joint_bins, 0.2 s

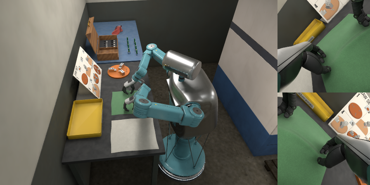R joints 108 72 -102 142 -132 74 -102, 453 -254 14, 0 0 -100, 100 -1 0, 19, tips 16 31 122, 21 60 123, 4 70 124. L joints 119 -2 -107 109 64 -82 115, 455 -72 16, 0 0 -100, -100 2 0, 30, tips 15 -27 125, 21 -79 125, 4 -64 126. Torso joints 183. Base. Camera 487 930 1089, -7 -74 -67, -99 11 -1

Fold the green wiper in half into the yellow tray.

128 128 128 129 128 129 128 0 129 135 126 127 122 126 128 123 127 128 128 128 129 128 128 129 22 129 116 124 128 139 126 128 131 126 128 128 128 128
